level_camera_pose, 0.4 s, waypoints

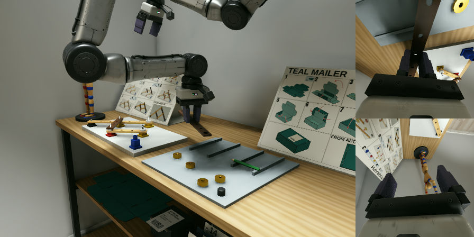R -128 -60 1193, -35 93 14, -50 -6 -86, 94. L 44 231 893, -1 100 5, -96 0 -28, 23. Camera 336, 0 25 97, 100 1 0
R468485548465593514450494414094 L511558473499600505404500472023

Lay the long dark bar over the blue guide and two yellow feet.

R468485548465593513450494414094 L475558490500600509400500501000
